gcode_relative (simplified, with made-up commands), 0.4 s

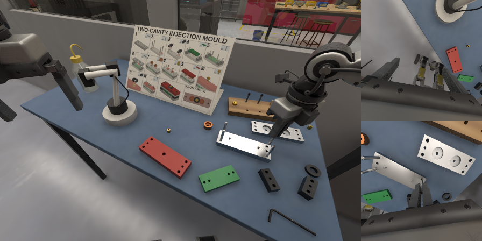R 371 -305 928, 0 0 -100, 25 -97 0, 6. L 350 250 1071, 0 0 -100, 20 -98 0, 110. Base. Camera 121 -5 1252, 70 -5 -71, -6 -100 0

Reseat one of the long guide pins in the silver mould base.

T1 G91 G1 X0.1 Y0.0 Z-1.9 A0.0 B0.0 C0.0 S0.3
